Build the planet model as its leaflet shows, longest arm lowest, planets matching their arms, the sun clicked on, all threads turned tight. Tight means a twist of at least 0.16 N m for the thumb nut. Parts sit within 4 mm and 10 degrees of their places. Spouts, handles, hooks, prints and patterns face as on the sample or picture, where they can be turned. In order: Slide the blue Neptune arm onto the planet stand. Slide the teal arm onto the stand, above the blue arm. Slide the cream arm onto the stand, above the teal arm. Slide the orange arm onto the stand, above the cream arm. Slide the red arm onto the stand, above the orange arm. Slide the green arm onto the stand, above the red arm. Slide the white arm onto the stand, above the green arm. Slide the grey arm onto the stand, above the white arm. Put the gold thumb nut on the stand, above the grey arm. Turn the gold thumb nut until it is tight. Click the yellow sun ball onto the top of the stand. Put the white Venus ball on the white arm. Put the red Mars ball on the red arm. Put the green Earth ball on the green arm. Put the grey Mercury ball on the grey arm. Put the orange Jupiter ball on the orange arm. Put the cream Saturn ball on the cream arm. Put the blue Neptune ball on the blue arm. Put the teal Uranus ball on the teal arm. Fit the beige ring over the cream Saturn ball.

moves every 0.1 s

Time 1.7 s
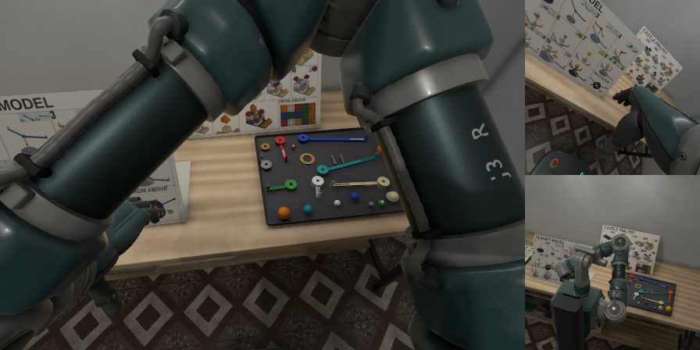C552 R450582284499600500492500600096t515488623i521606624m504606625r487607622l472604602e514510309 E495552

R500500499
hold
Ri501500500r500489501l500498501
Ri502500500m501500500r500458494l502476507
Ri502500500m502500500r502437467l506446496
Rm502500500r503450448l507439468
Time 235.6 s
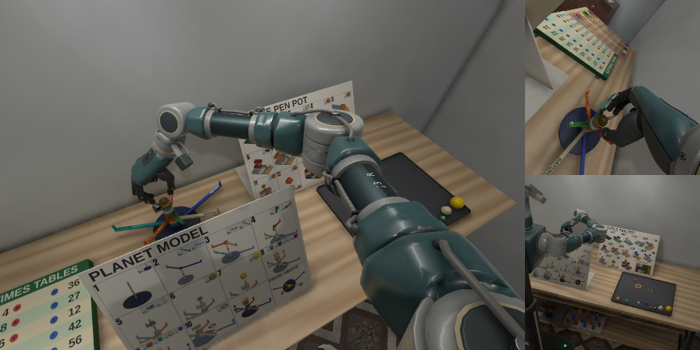C550 R429631350500600500408500460033t515523624i524570625m506571626r490540566l479540560e527574334 E476550

R496507506
R499508503
R500507500
R500505497
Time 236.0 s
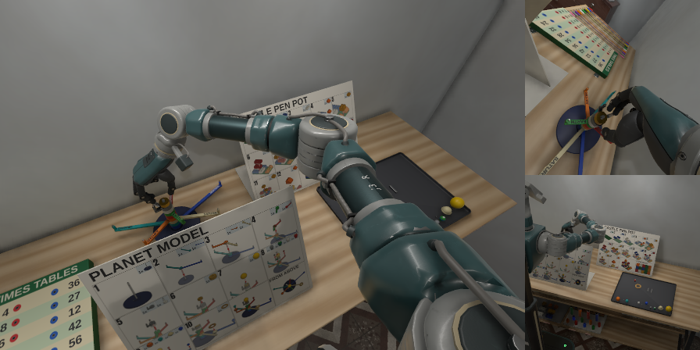C550 R429635351500600500408500460033t515523624i524570625m506571626r490540566l479540560e525576333 E476550

R500502494
R501500493
R502499493
R503500493
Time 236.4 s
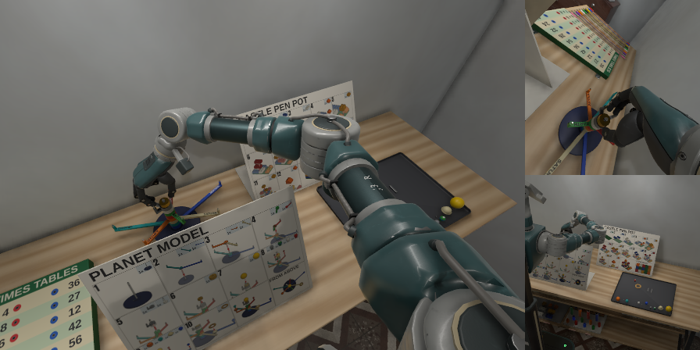C550 R429635349500600500408500460032t515523624i524570625m506571626r490540566l479540560e526576333 E476550

R503500493
R503500494e503497501
R503499494
R503499494
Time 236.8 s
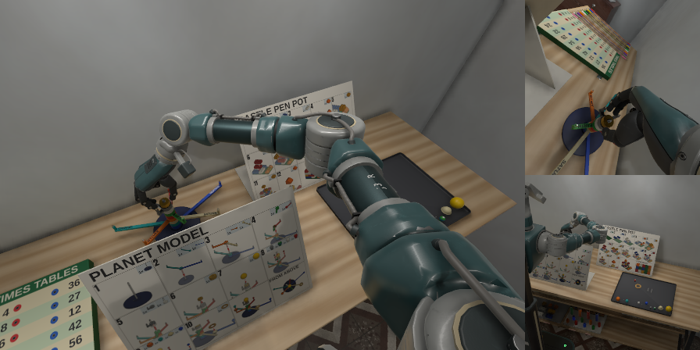C550 R431635347500600500408500460032t515523624i524570625m506571626r490540566l479540560e528576334 E476550

R504500494
R505500495
R504500496
R503500497
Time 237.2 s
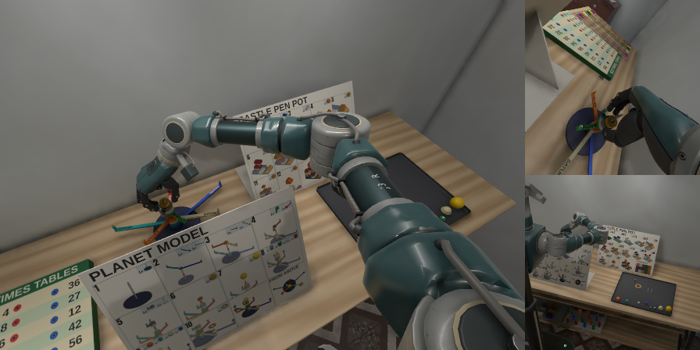C550 R432635346500600500408500460032t515523624i524570625m506571626r490540566l479540560e531576334 E476550

R501499498
R498499499
R496499501
R496500503
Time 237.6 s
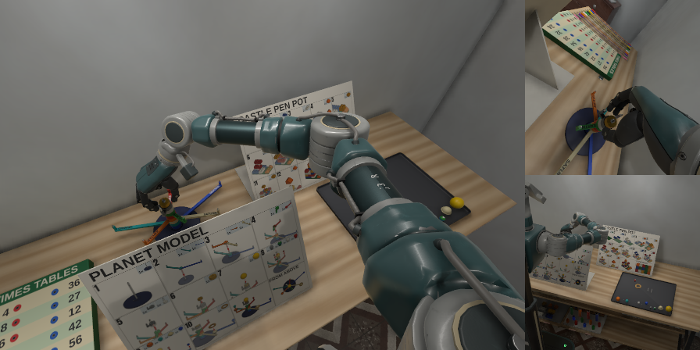C550 R432635347500600500408500460033t515523624i524570625m506571626r490540566l479540560e530576334 E476550

R497501505
R498501503
hold
hold
hold
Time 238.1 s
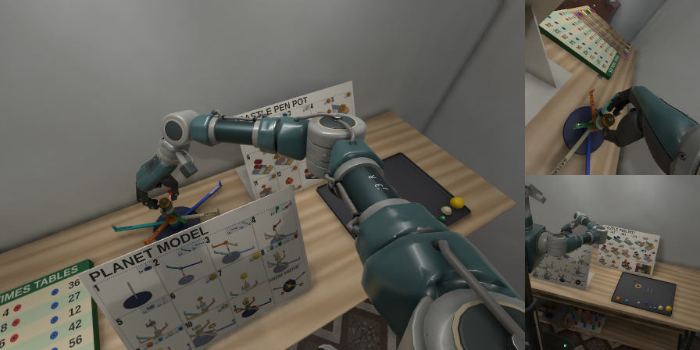C550 R431635348500600500408500460033t515523624i524570625m506571626r490540566l479540560e529576334 E476550

hold
R499502498i500499500m500499500
R498504498t500505499i499497499m500497499r500500499l500500499
R498504498t500502500i500498500m500497500r499500500l500499500
Rt500502500i500499500m500499500r500501500
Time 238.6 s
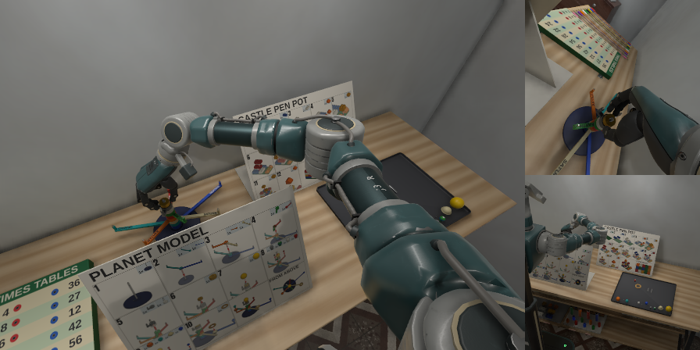C550 R431637348500600500408500460028t515526624i524568625m506568625r490540566l479539559e528577333 E476550

Rt501506499i500497500m500497499r500500498l500500499
Rt500499500i499500500m500499500r501500500l501500500
Rt500504499i500498499m500497499r500500499l500500499
Rt501514497i499493499m500493498r500500498l500500498
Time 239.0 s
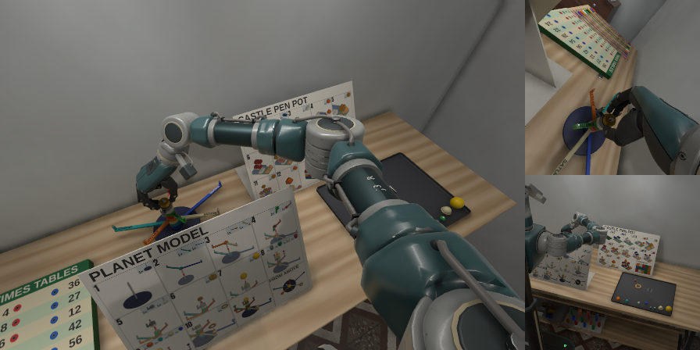C550 R431637348500600500408500460023t515528623i523566625m506566625r490540565l479539559e528577333 E476550

Rt503529490i499486496m500486495r500500497
Rt505540480i498480493m499480491r500500497l501501497
Rr500500497
Rt504539480i497481493m499478490r500500497l501501498
